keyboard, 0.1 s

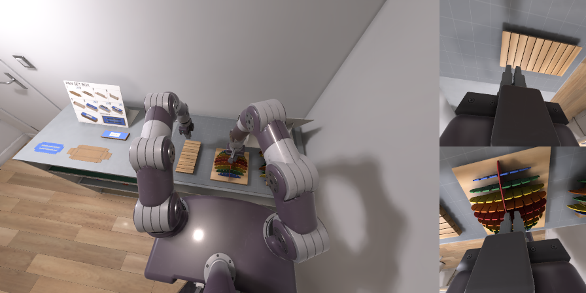R 82 756 408, 0 100 0, 99 0 -16, 9. L -196 737 556, -1 100 1, -15 1 -99, 8. Base. Camera 872, 0 84 55, 100 0 0

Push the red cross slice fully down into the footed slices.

R> f1
